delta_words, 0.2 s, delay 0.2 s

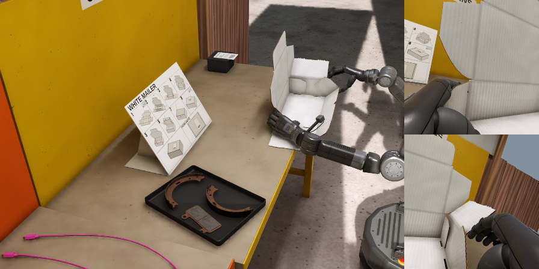R 548 915 1888, -70 69 17, -48 -63 61, 64, tips 15 6 124, 22 84 126, 4 88 125, -12 88 122, -27 89 109. L 299 984 1696, 5 40 92, 82 51 -27, 90, tips 36 4 124, 20 -103 125, 4 -101 125, -12 -101 122, -28 -101 104. Base. Camera 1810, -3 52 85, 100 5 0

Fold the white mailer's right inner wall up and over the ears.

R left 6 down 3 near 6 tipaway 1 ccw 2 tipright 1 open 2t500500500i510504500m500500500r500500500l500500500 L right 8 down 18 away 6 tipnear 1 cw 1 tipleft 2 open 6t476514495i505514503m500500500r500500500l500500500 B500500500
